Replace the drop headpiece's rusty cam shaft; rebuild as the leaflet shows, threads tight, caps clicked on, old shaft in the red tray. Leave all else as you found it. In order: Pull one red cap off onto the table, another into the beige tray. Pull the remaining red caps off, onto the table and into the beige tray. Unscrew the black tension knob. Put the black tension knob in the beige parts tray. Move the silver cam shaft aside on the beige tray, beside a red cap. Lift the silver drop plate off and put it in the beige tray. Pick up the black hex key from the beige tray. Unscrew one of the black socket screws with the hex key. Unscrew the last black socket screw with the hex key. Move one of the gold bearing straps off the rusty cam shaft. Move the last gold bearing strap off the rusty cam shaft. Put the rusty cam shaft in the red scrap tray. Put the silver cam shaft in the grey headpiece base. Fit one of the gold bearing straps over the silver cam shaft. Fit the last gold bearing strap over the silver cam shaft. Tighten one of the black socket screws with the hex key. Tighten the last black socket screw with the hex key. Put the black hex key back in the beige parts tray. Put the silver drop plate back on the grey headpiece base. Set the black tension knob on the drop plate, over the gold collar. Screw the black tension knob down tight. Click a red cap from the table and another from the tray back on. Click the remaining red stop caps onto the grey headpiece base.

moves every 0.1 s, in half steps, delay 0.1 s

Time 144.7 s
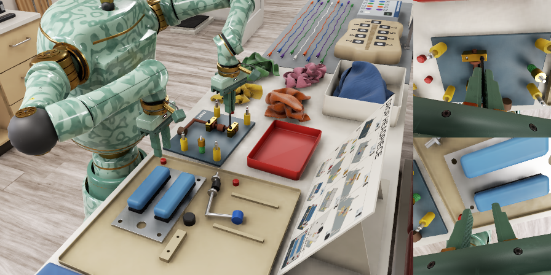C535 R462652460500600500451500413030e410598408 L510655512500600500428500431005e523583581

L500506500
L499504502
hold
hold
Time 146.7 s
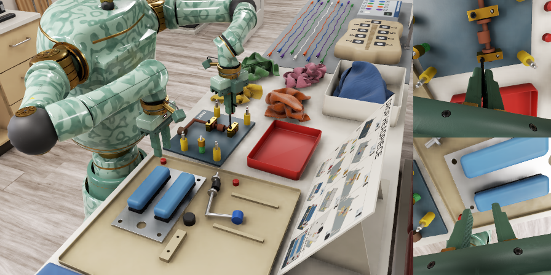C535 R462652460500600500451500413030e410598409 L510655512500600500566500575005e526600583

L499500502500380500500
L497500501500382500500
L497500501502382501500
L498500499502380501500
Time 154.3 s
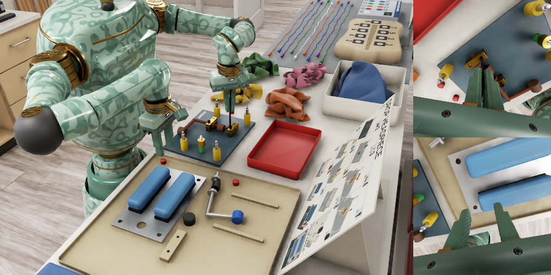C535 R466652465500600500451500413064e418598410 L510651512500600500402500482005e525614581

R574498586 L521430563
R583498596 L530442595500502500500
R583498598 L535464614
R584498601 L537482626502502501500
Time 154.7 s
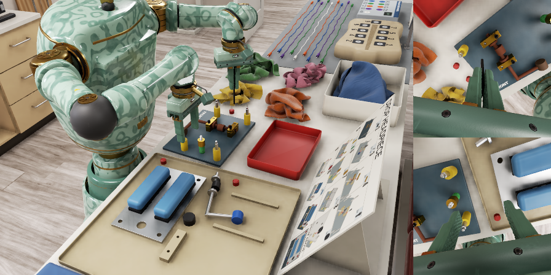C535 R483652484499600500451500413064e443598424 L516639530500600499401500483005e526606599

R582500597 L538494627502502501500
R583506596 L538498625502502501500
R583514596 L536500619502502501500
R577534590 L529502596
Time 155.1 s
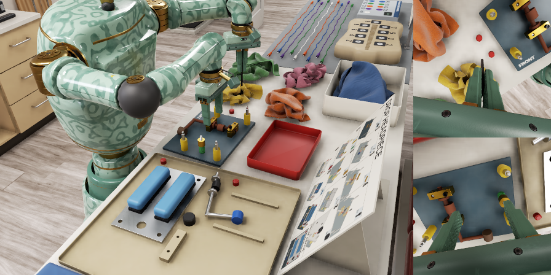C535 R501654505499600500451500413064e461599444 L525638556500600499401500484005e519605626

R566554577 L519504570500502500500
R545564550499500497500 L509502536
R524564526
R509552508 L499498502
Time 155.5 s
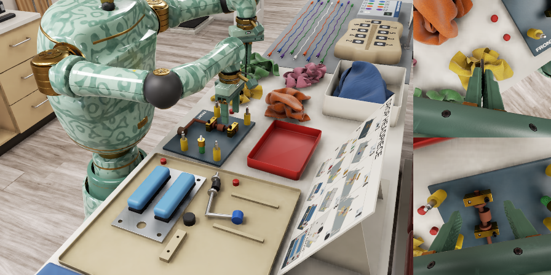C535 R511666517499600499451499413064e468606458 L527639566500600499401500485005e515604635

R503538499
R498530499
R500524500
R500514500
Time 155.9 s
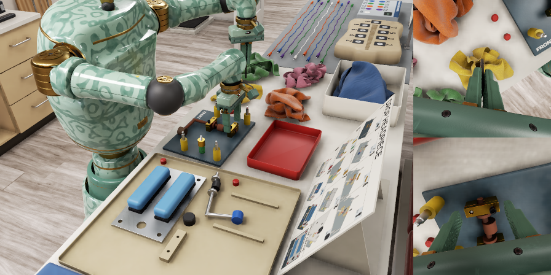C535 R511673517500600500451500413064e468610459 L527639566500600499401500485005e515604635

hold
R498500499
hold
hold
hold
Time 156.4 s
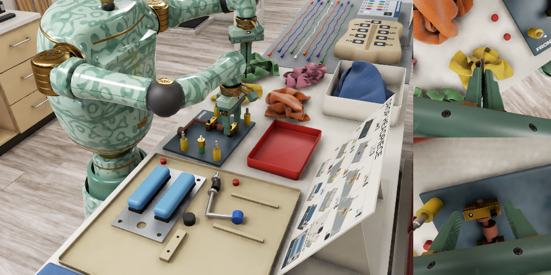C535 R511674517500600500451500413064e468611459 L527639566500600499401500485005e515604635

R500498500500500500460
R500498500500500500460
R500498500500500500460
R498498499500500500490
R497494501500500500490
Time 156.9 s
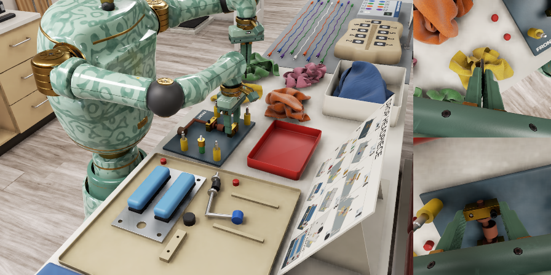C535 R511674517500600500451500413051e468611459 L527639566500600499401500485005e515604635

R499484502500500500490
R495478492
R484476476
R469484451
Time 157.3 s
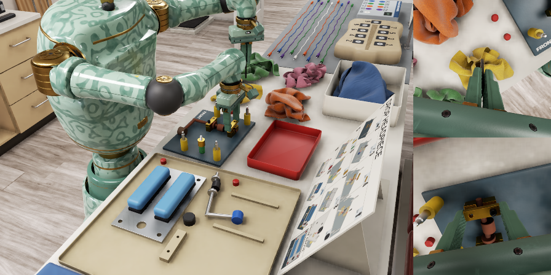C535 R510670515500600500451500413051e467608456 L527639566500600499401500485005e515604635

R453498426
R453518426
R467538450
R484544476
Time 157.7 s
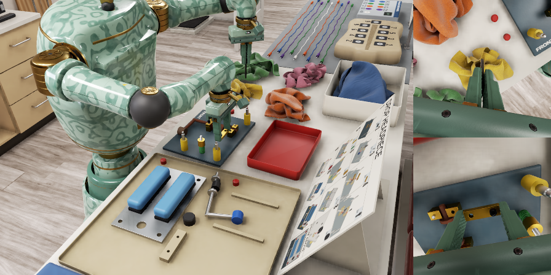C535 R501673501500600500451500413051e460610442 L527639566500600499401500485005e515604635

R493538491
R498522496
R498510499
hold
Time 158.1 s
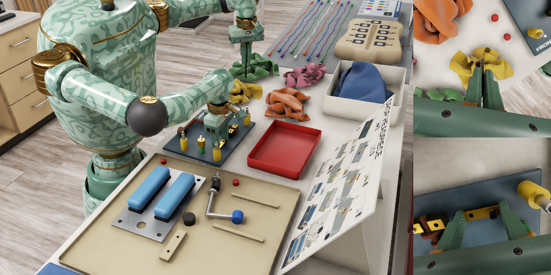C535 R501679500500600500451500413051e459613442 L527639566500600499401500485005e515604635

L500500500
hold
R500498500
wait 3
R497500501500500500513
hold
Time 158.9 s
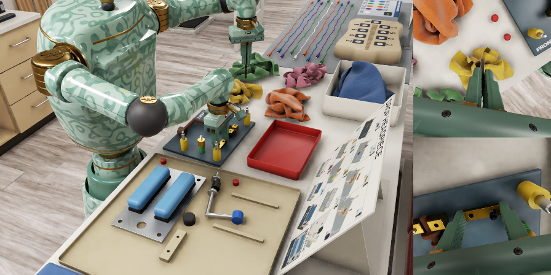C535 R501679500500600500451500413062e459613442 L527639566500600499401500485005e515604635

hold
R500500500
hold
R500490500
R500478500
R498464503
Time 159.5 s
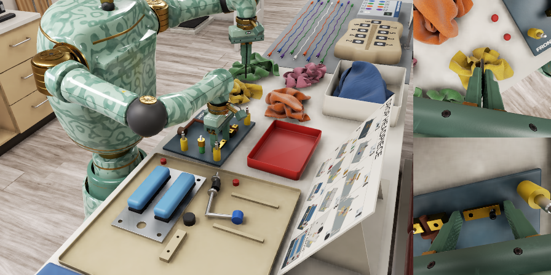C535 R501678500500600500451500413064e459612441 L528639566500600499401500485005e515604635

R498458508
R492458533
R482462566500502500500
R476474591
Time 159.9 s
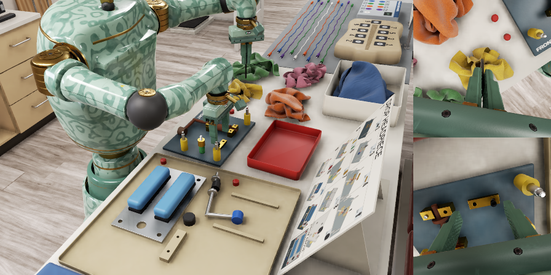C535 R500670505500600500451500413064e462607445 L527639566500600499401500485005e515604635

R475488601500502500500
R477502589
R482506566502502501500
R489512538
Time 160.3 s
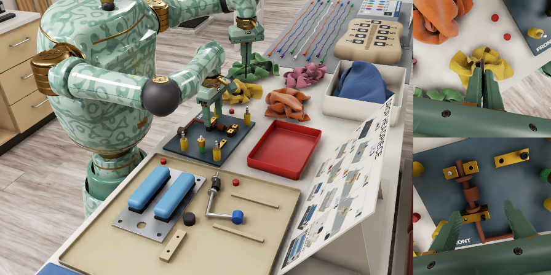C535 R495668524500600499450499414064e468608458 L528639566500600499401500485005e515604635

R495520516
R499524502
R498524499
R498516499
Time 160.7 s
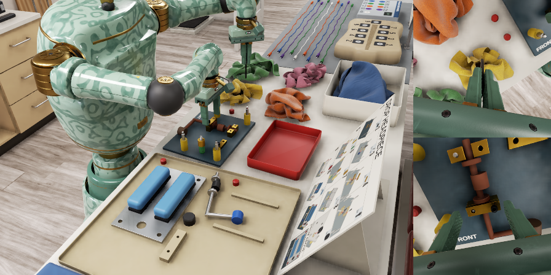C535 R494672527500600500449500414064e468612460 L528639566500600499401500485005e515604635

hold
hold
R500500500500500500460
R500500500500500500460
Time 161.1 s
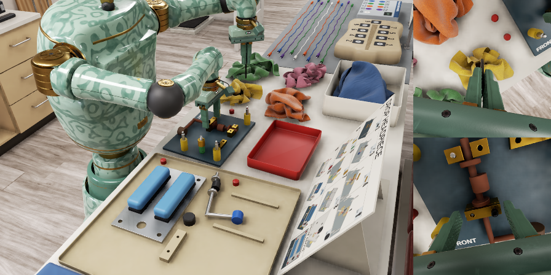C535 R494673527500600500449500414064e468612459 L528639566500600499401500485005e515604635

R498500499500500500460
R499498502500500500490
R499498502500500500490
R501492503501500498490
R499482502
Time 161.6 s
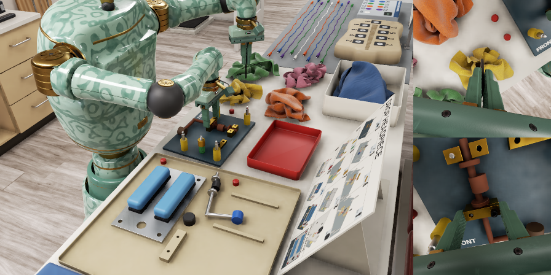C535 R494674527499600500449499414051e468612459 L528639566500600499401500485005e515604635

R494478490
R483480474500500500500
R467490446
R454500421
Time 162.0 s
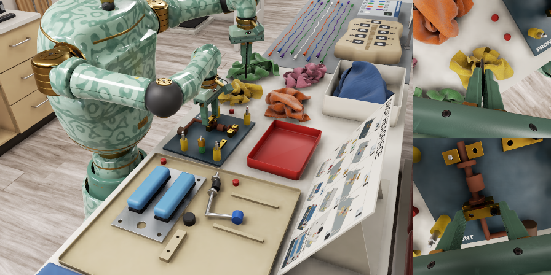C535 R492670523500600500449500414051e466610453 L528639566500600499401500485005e515604635

R458518426
R471536450
R487542476
R493534491
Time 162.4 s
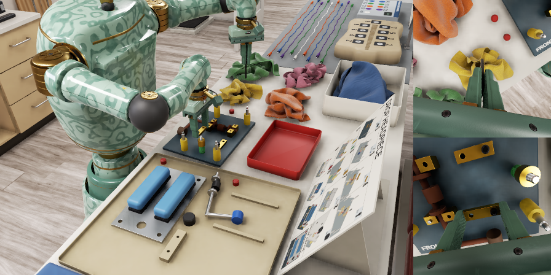C535 R485675510500600500449500414051e459613442 L527639566500600499401500485005e515604635

R497520498
hold
hold
R499500502500500500513
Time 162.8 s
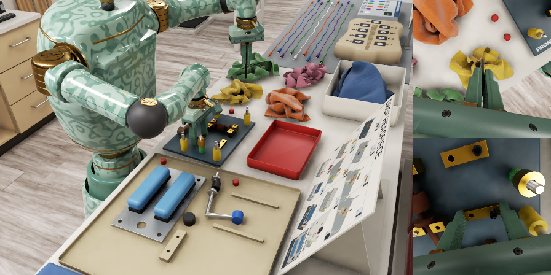C535 R484679509500600500449500414051e459614442 L527639566500600499401500485005e515604635

hold
hold
R500488500
R500472500
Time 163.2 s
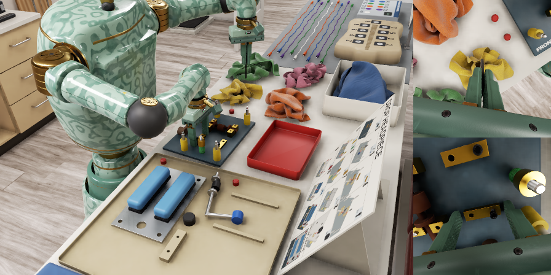C535 R484679510500600500449500414064e459614442 L527639566500600499401500485005e515604635

R501460505
R502454513
R507460544
R516474579500498500500
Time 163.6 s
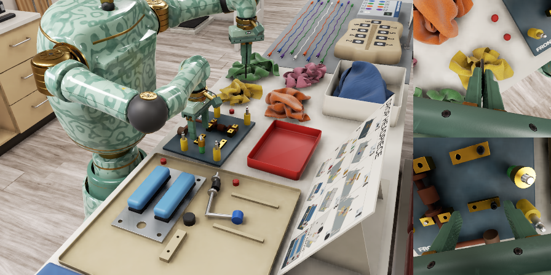C535 R485670512500600500449500414064e462609445 L527639566500600499401500485005e515604635

R518496592
R516518579
R510532550
R505532519
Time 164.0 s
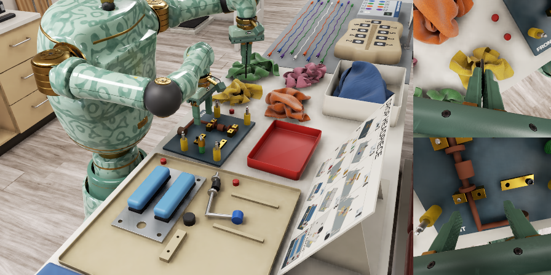C535 R488671529499600500450499414064e468611460 L528639566500600499401500485005e515604635

R501530503
R498528499
R498518499
hold
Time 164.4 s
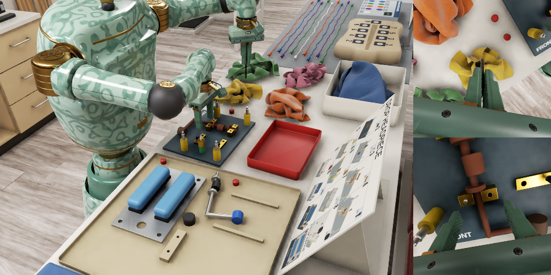C535 R488677530500600500450500414064e468615461 L527639566500600499401500485005e515604635

R500502500500498500500
hold
hold
R497498501500500500460
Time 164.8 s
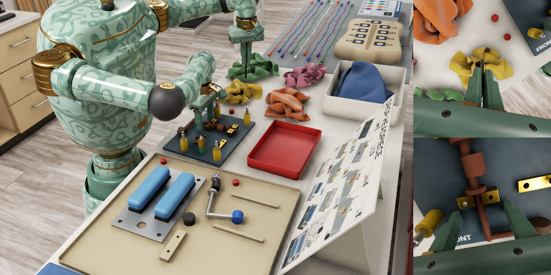C535 R489678530500600500450500413064e468615461 L528639566500600499401500485005e515604635

R497498501500500500460
R498498499500500500460
R500500500500500500476
hold
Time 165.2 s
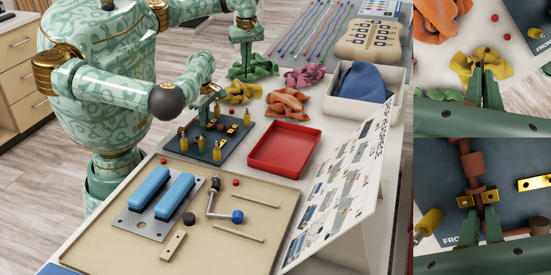C535 R488678530500600500450500413010e468615461 L527639566500600499401500485005e515604635

hold
hold
R500488500
R500474500
R500462500
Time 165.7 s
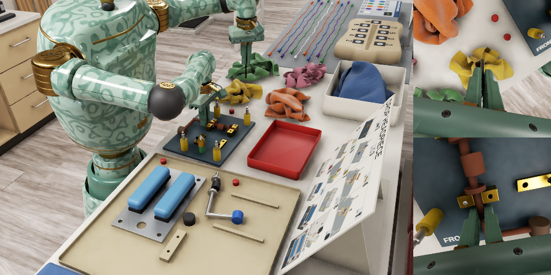C535 R489675530499600500450500413009e468613460 L528639566500600499401500485005e515604635

R500458500
R511446490498490499500e501470494
R523432477498474499500e498454485
R543436458500456500500
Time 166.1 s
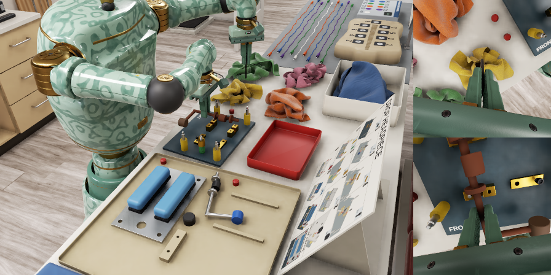C535 R491664527500600500458500409009e468606459 L528639566500600499401500485005e515604635

R561448441500438500500
R571468431500428500500
R576480427498424499500
R580490424498422499500
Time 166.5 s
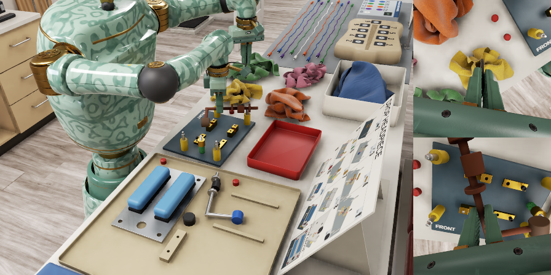C535 R506657514499600500507500400009e466596453 L528639566500600499401500485005e515604635

R581494422498420499500
R580504424498420499500
R577512425498420499500
R574528430499424497500
